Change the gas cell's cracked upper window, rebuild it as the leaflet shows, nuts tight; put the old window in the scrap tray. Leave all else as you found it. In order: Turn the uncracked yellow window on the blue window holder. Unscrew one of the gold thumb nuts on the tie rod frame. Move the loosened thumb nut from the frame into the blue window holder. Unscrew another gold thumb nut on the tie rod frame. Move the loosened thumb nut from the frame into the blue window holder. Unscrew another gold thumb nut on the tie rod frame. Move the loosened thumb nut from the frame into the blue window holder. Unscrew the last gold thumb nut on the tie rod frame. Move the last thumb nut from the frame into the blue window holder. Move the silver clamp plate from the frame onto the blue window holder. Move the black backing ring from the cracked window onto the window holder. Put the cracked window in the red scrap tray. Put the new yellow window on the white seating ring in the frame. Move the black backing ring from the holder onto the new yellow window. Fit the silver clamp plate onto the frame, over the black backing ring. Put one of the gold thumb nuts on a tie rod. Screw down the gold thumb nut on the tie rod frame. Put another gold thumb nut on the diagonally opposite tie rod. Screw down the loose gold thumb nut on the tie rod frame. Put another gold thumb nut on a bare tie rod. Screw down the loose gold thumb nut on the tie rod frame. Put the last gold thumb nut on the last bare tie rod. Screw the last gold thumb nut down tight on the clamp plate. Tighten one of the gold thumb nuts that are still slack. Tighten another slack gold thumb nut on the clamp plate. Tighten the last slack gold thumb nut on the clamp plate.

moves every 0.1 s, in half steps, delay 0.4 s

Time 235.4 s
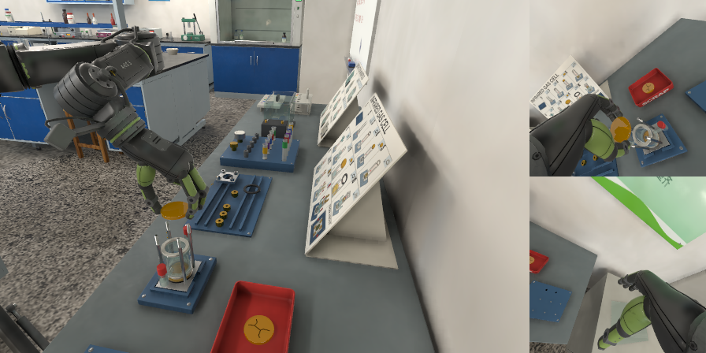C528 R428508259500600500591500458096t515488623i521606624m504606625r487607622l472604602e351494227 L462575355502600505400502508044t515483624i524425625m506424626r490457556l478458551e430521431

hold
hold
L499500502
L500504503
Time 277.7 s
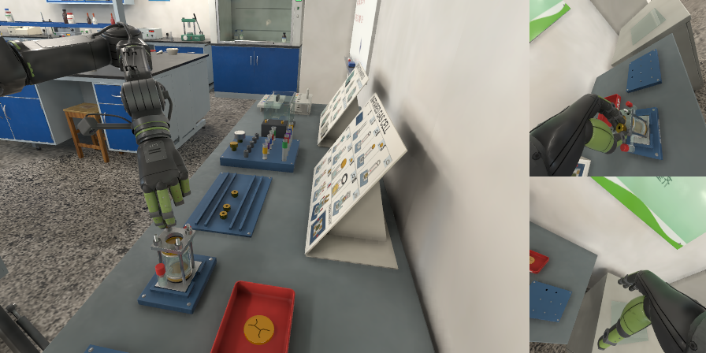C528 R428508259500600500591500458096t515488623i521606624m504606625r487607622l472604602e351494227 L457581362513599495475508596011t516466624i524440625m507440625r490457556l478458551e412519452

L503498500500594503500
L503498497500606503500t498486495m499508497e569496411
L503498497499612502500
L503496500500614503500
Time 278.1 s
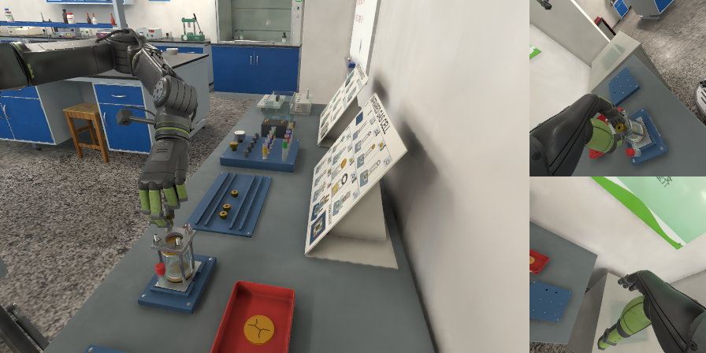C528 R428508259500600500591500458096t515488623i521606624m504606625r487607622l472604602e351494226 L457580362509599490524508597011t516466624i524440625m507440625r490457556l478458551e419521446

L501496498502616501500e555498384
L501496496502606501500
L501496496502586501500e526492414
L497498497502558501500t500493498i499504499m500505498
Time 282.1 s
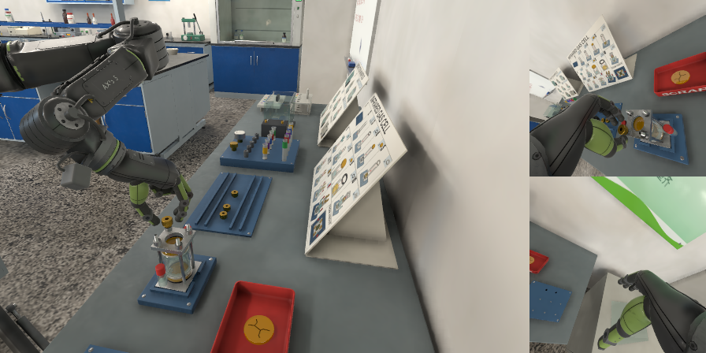C528 R428508259500600500591500458096t515488623i521606624m504606625r487607622l472604602e351494227 L457579361500599514421508439025t514473624i524434625m506433626r490460566l479461560e438509408

L499500502500466500500i500505500m500505500
L499498502500488500500t500497500i500505500m500504500
Lt500500501i500505500m500504500
Lt500502500i500505500m500505500
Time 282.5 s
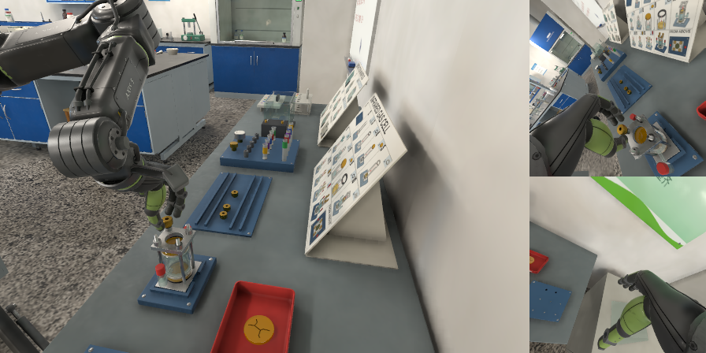C528 R428508259500600500591500458096t515488623i521606624m504606625r487607622l472604602e351494227 L457580361490599511486509401021t515471624i524436625m506435625r490460566l479461560e439505396

Lt500496499i499501499m500502499l500500499
Lt501489497i498504498m499504498r500500498l500500498
Lt502483495i498506497m499506496r500500497l501500497
L497498500500522500500m500507497
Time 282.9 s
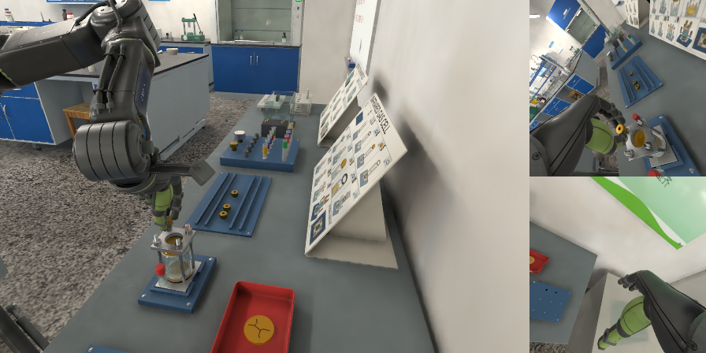C528 R428508259500600500591500458096t515488623i521606624m504606625r487607622l472604602e351494227 L458580361489599510495509401014t515469624i524440625m506439625r490460566l479461560e439506396

L496498502500550500500t501485495i499508497m500508496r500500497l501499497
L496498502500580500500m500508497r500500497e493478520
L495498503500604500500t500487496i499507498m500507497l500500498
L495498503500614500500t500486496r500500497l500500498e484476558
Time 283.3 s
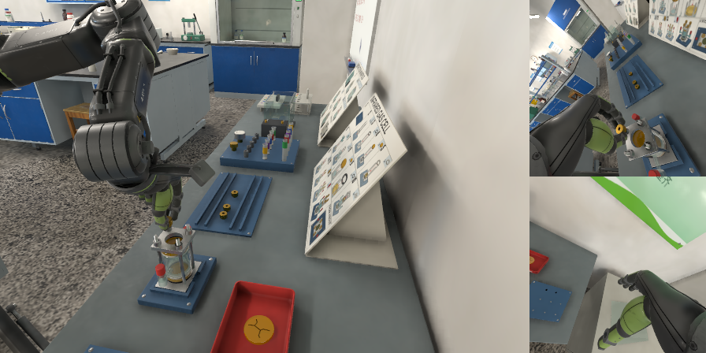C528 R428508259500600500591500458096t515488623i521606624m504606625r487607622l472604602e351494227 L458580361490599510488509401011t516467624i523442625m506441625r490460563l479461557e439506396

L495498503499616502500t500485495m500507497l500500498
L493500502499616502500r500499497l500499498e478538621
L495500503500616500500t499485495l500499498e465572647
L496498507498612499500
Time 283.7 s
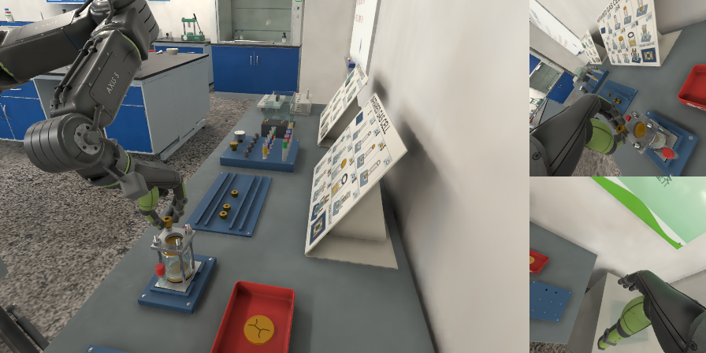C528 R428508259500600500591500458096t515488623i521606624m504606625r487607622l472604602e351494227 L457580361499599514426509433011t516467624i524442625m506441625r490460560l479460554e436501405

L496498507498608499500
L498498506498598499500r500499499l500499499
L499498504499584502500
L499500504499572502500
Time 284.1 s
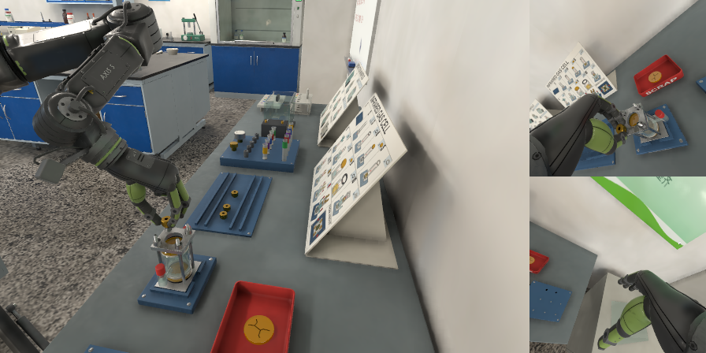C528 R428508259500600500591500458096t515488623i521606624m504606625r487607622l472604602e351494227 L457581361508599511400507504011t516467624i524442625m507441625r490459557l478459552e431508425

L499500504499568502500m499508496r499498499e467510532
L500498506499562502500
L502498504497556500500
L502498504497556500500e499516502
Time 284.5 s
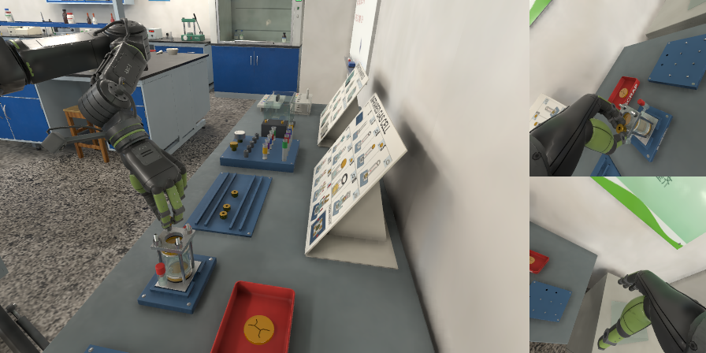C528 R428508259500600500591500458096t515488623i521606624m504606625r487607622l472604602e351494227 L457581361513599503431507572011t515467624i524442625m507440625r490458556l478458551e414517450

L502498504499556502500e508518494
L503498503499560502500e519514484
L503498503499566502500
L502498501499566502500
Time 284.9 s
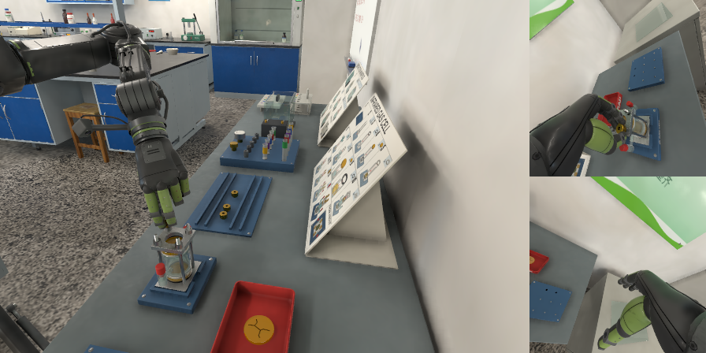C528 R428508259500600500591500458096t515488623i521606624m504606625r487607622l472604602e351494227 L457581361513599496470508595010t515467624i524442625m506441625r490457556l478458551e411518452

L503498500499578502500
L503498500500594503500
L504498498500606503500
L504498498499612502500e569500399
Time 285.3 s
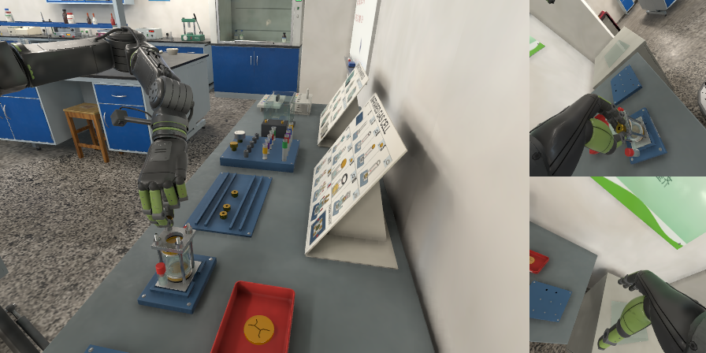C528 R428508259500600500591500458096t515488623i521606624m504606625r487607622l472604602e351494227 L457580362510599490517508598010t515467624i524442625m506441625r490457556l478458551e416520448

L504498498499616502500
L503498497500616500500e555494381
L500498497502606501500
L500496497503586500500
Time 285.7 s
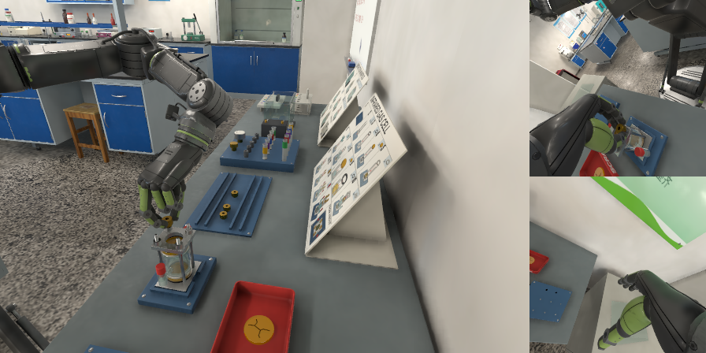C528 R428508259500600500591500458096t515488623i521606624m504606625r487607622l472604602e351494227 L457580362500599486581509558010t515466624i524442625m506440625r490457556l478458551e430520432

L500496497502558501500t500493498i499504499m500504499
L498496499502528501500t500499500i500499500m500501500
Lt500502500i500498500m500498500
Lt500504500i500496500m500496500
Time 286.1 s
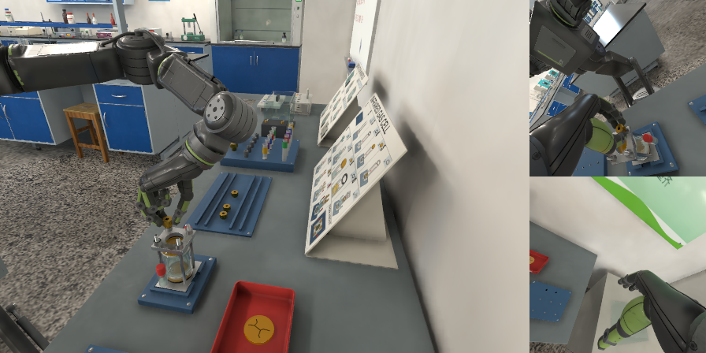C528 R428508259500600500591500458096t515488623i521606624m504606625r487607622l472604602e351494227 L458580361490599490599509485010t515466624i524442625m506440625r490457556l478458551e438520412

L497498500500500500500t500505500i500493500m500494500r500501502l500501501
Lt500505500m500495500r501504503l501503503
Lt500502500r500501505l500501504
L497496500500488500500t500501500r500501504l500501503
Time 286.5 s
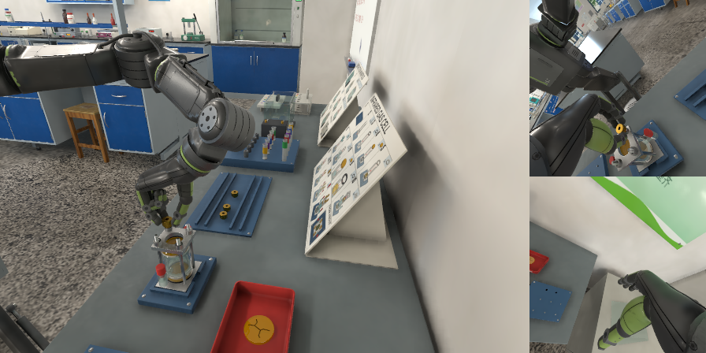C528 R428508259500600500591500458096t515488623i521606624m504606625r487607622l472604602e351494227 L458580361488599492596509473015t515469624i524439625m506438625r490457556l478458551e439520409

L497494500500466500500r500499505l500499504e494498522
L497492503500438500500i499500500l501501504
L496492505501410498500r500499503l501501504e476494574
L493494505500394500500r500500502e462498596
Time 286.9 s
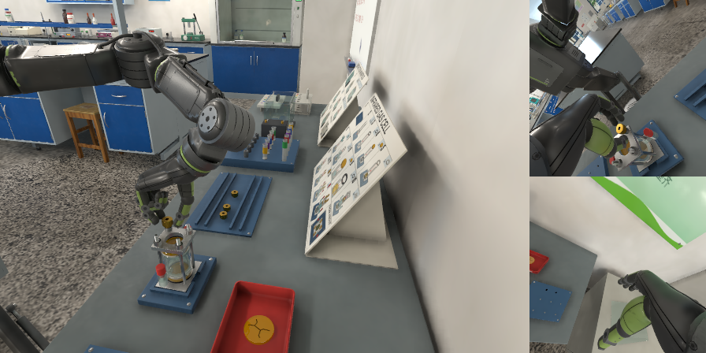C528 R428508259500600500591500458096t515488623i521606624m504606625r487607622l472604602e351494227 L458580361488599491597509476025t515473624i524433625m506433625r490459560l478460555e439520409

L493492505498388499500m501500500e448500606
L495494503498388499500r500501501e441500602
L493496499499388502500r500501501
L495496496497396500500
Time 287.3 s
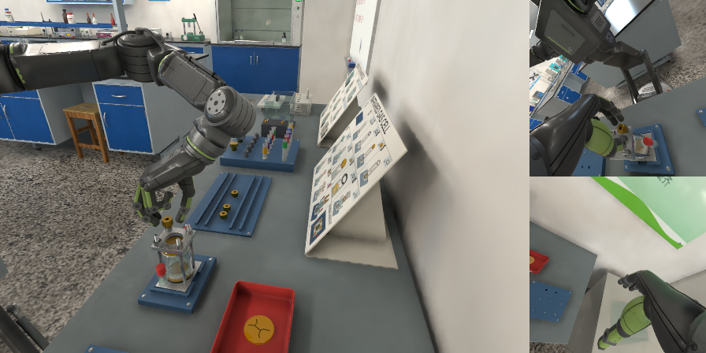C528 R428508259500600500591500458096t515488623i521606624m504606625r487607622l472604602e351494226 L458579361496599487593509536025t515473624i523433625m506433625r490459565l479461559e434519425

L494498498498410499500
L494496498500418497500
L494496498498426499500
L495496496498434499500
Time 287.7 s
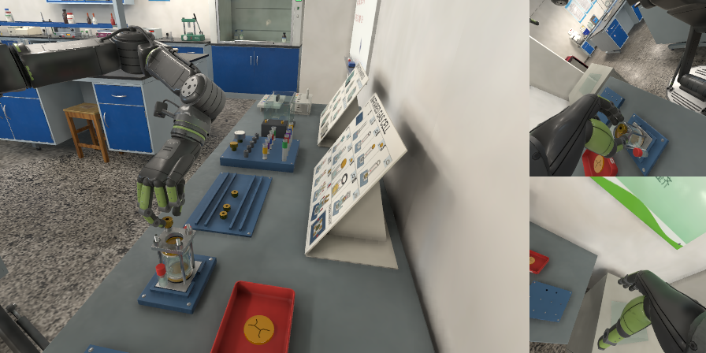C528 R428508259500600500591500458096t515488623i521606624m504606625r487607622l472604602e351494227 L458579362506599489537508593025t515473624i523433625m507433625r490460566l479461560e420520445

L495498496500438500500
L497498497500438500500
L497498497500438500500
L497496497500436500500
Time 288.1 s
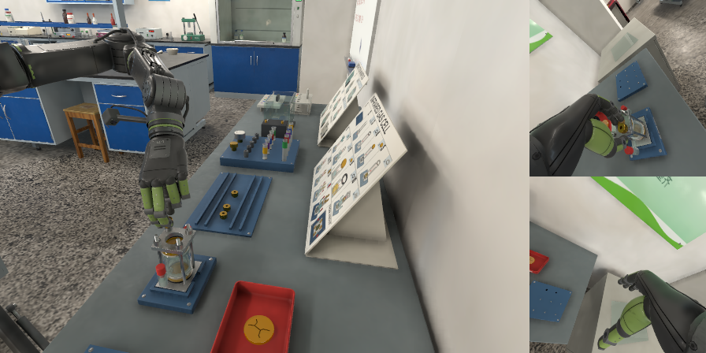C528 R428508259500600500591500458096t515488623i521606624m504606625r487607622l472604602e351494227 L457579362512599494482508598025t515473624i523433625m507433625r490460566l479461560e412521452

L498496496500434500500
L498496496500428497500
L498498496500418497500
L498498496500408500500
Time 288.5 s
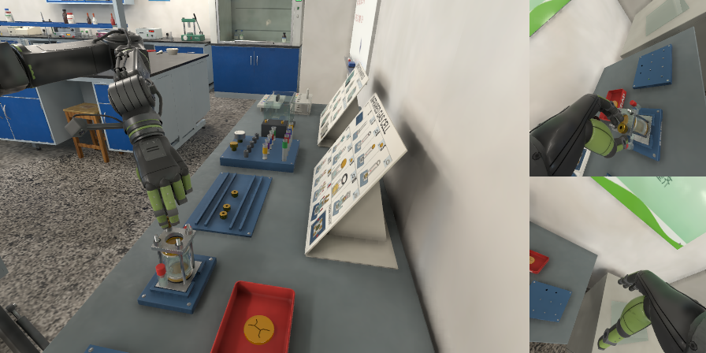C528 R428508259500600500591500458096t515488623i521606624m504606625r487607622l472604602e351494227 L457579362513599500439507579025t515473624i523433625m507433625r490460566l479461560e412521452

L501498496500398500500
L501498496503392500500
L500498497503388500500e565490376
L500498497503388500500e548472377
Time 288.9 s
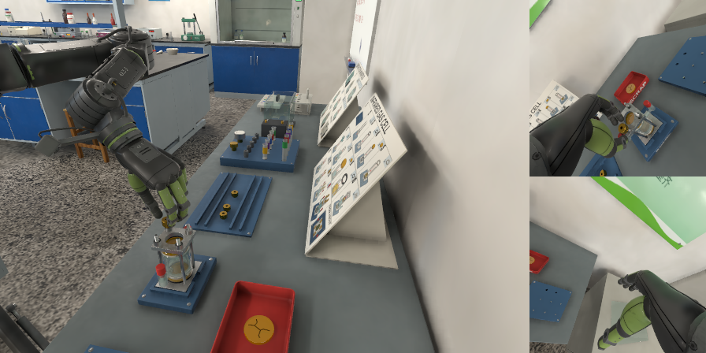C528 R428508259500600500591500458096t515488623i521606624m504606625r487607622l472604602e351494227 L457579362510599507405508530025t515473624i523433625m507433625r490460566l479461560e423519441

L498500499503388503500e530444383
L498500499503388503500e513428390
L502500501503388500500e505448409
L500500503502396501500t500496500i500505500m500505500e501472432
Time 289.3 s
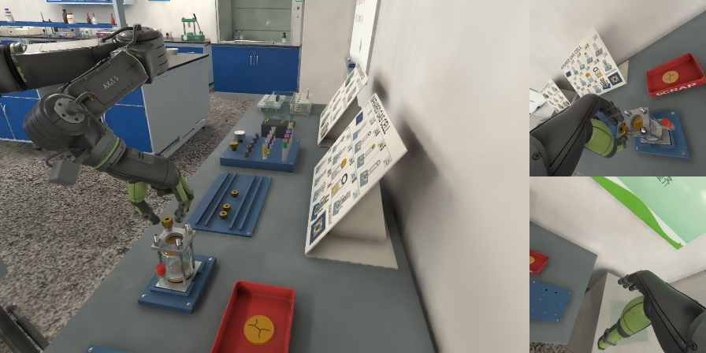C528 R428508259500600500591500458096t515488623i521606624m504606625r487607622l472604602e351494227 L457579361503599513409508460025t515473624i523433625m507433625r490460566l479461560e434518423

L499502502500426500500
L500500500500460500500i500505500m500505500
L499500502500482500500t500497500i500505500m500505500
Lt500497500i500505500m500505500
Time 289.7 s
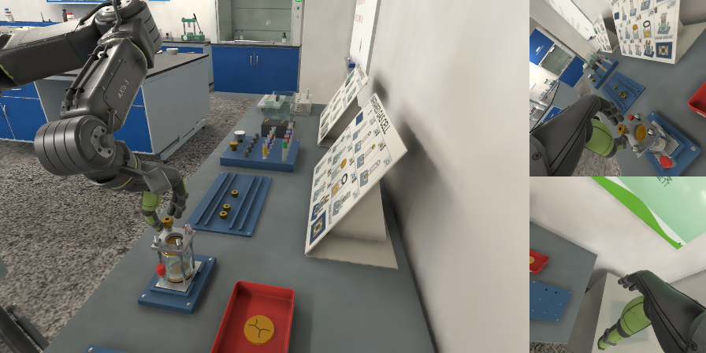C528 R428508259500600500591500458096t515488623i521606624m504606625r487607622l472604602e351494227 L457580361492599512468509406025t515473624i523433625m507433625r490460566l479461560e439506400

Li500505500m500505500
Li500502499m499502499
L497498500499508502500t501491497i499505498m499504497r500500498l500499498e498492496
L497498500499532502500t502484495i498507497m499507496r500500497l501500497
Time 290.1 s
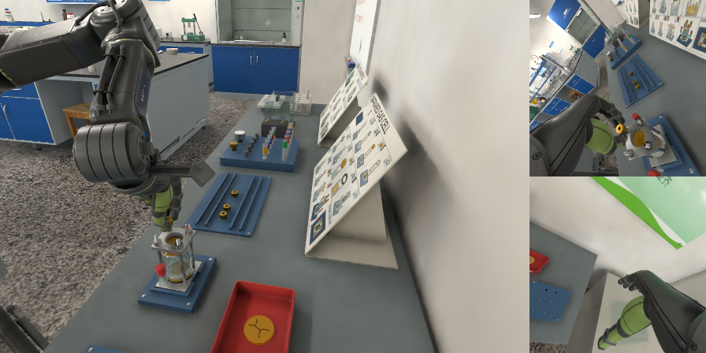C528 R428508259500600500591500458096t515488623i521606624m504606625r487607622l472604602e351494227 L457580361490599510496509401014t515469624i524440626m507440626r490460566l479461560e439506396

L496498499500560500500l501500497
L496498502500588500500t501484495i499509497m500508497r500500497l501499497
L496498502500608500500r500500497l501500497e488476545
L495498503500614500500t500485495r500500497l500500498
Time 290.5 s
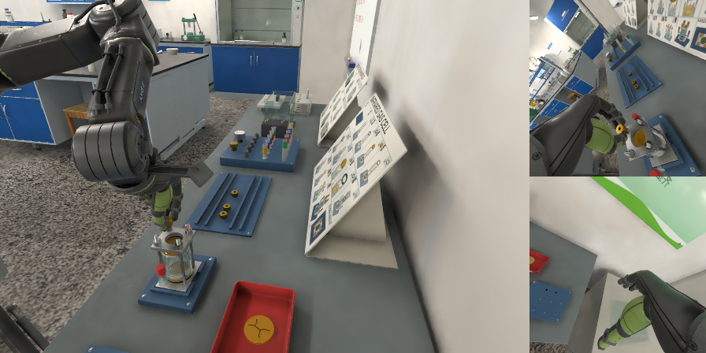C528 R428508259500600500591500458096t515488623i521606624m504606625r487607622l472604602e351494227 L457580361489599510490509401012t515468624i524441625m506441625r490460565l479461558e439505396

L493498502500616500500r500500497l500500498e483514599
L493498502499616502500e476554632
L496498505497614500500r500499497l500499498
L498498506498610499500
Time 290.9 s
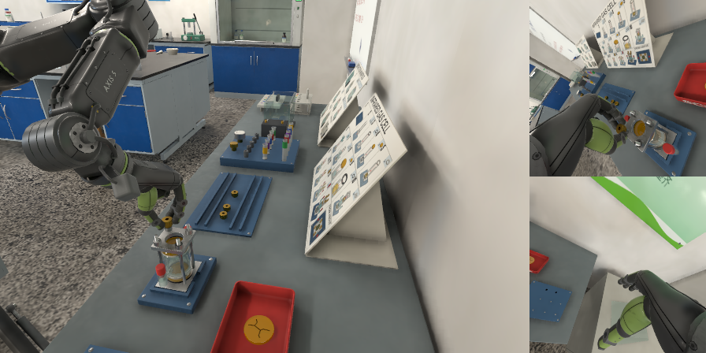C528 R428508259500600500591500458096t515488623i521606624m504606625r487607622l472604602e351494227 L457581361499599514421508439010t516467624i524442625m506442625r490460561l479461554e436500406

L498498506498606499500
L499498504498592499500r499499499l500499499
L499498504497578500500
L499500504499572502500
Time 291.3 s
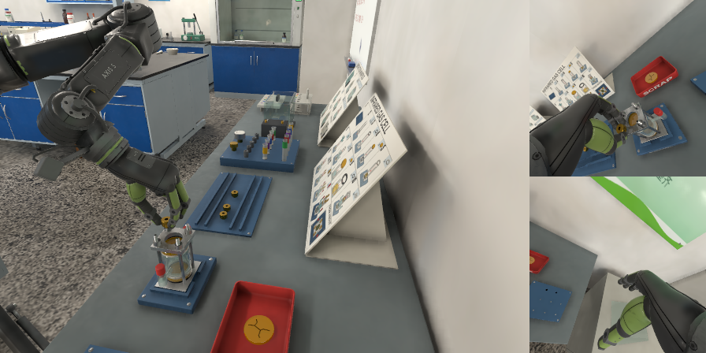C528 R428508259500600500591500458096t515488623i521606624m504606625r487607622l472604602e351494227 L457581361510599510402507520010t516467624i525442625m506442625r491459558l479460552e427509434

L499498504499566502500r500499499
L502498504499560502500
L502498504499556502500e492512509
L502498504499554502500e500518503
